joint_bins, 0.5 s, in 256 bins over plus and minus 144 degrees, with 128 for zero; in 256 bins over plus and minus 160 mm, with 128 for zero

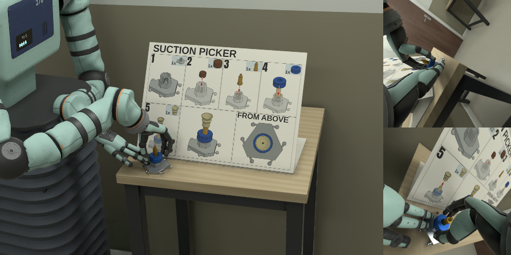R joints 40 31 -53 108 59 -73 31, 409 -5 39, 1 0 -100, 53 85 1, 39, tips 13 14 104, 20 65 105, 5 65 105. L joints 14 6 -66 108 6 -123 102, 305 6 -15, 10 24 -97, -99 -2 -11, 25, tips 47 -87 63, 22 -121 81, 4 -129 86. Torso joints 248. Base. Camera 1040 -1273 827, -34 82 -45, 93 36 -5

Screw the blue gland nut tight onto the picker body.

135 130 125 121 150 133 97 123 128 128 128 128 128 128 128 128 128 128 128 128 128 128 128 128 34 128 128 128 128 128 128 128 128 128 127 128 128 128
